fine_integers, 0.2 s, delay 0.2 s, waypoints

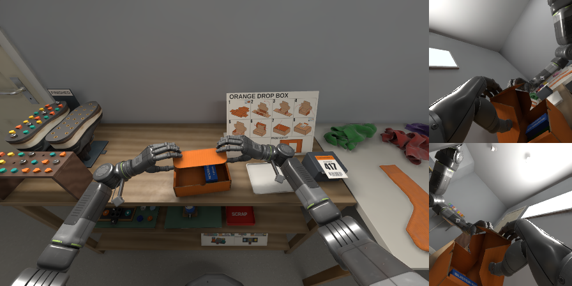R 500 -34 955, 9 91 -41, -13 42 90, 66, tips 14 6 124, 22 87 126, 4 88 125, -12 88 122, -28 88 109. L 471 143 954, 36 -84 -40, 0 43 -90, 66, tips 14 -6 124, 21 -87 125, 4 -88 125, -12 -88 122, -28 -90 109. Base. Head 0 42. Camera 88 1 1408, 73 0 -69, 0 -100 0
49992,-3383,95508,-920,25181,16196,6619,1427,606,12415,2150,8695,12559,400,8756,12494,-1227,8794,12176,-2762,8847,10946,47081,14322,95406,-2769,23866,-15015,6588,1449,-635,12424,2110,-8689,12510,432,-8757,12487,-1219,-8766,12159,-2768,-8988,10902,0,0,0,19,7315

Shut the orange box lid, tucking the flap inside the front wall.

48154,-3844,92799,-2545,23209,15541,6488,1630,707,12515,2057,8620,12458,412,8705,12530,-1224,8813,12176,-2793,9000,10938,45255,14345,92806,-950,22322,-14086,6448,1435,-687,12433,2143,-8636,12514,472,-8685,12534,-1217,-8783,12160,-2696,-8964,10927,-47,72,0,53,7309
